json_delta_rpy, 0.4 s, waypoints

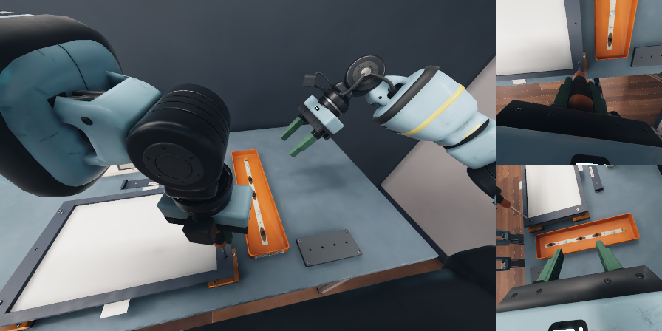R 521 -190 214, 1 65 -76, 100 0 1, 62. L 313 16 197, 1 0 -100, -31 -95 -1, 29. Base. Head -10 45. Camera 183 -15 490, 70 -13 -70, -18 -98 0

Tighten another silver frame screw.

{"right": {"position": {"x": 0.2, "y": 0.3, "z": -0.1}, "rotation": {"roll": 0.0, "pitch": 0.1, "yaw": 0.1}}, "left": {"position": {"x": 3.7, "y": 3.1, "z": -1.0}, "rotation": {"roll": 0.5, "pitch": 0.6, "yaw": -55.8}, "grip": 0.00}, "base": {"forward": 0.0, "left": 0.1, "turn_left": 0.0}}
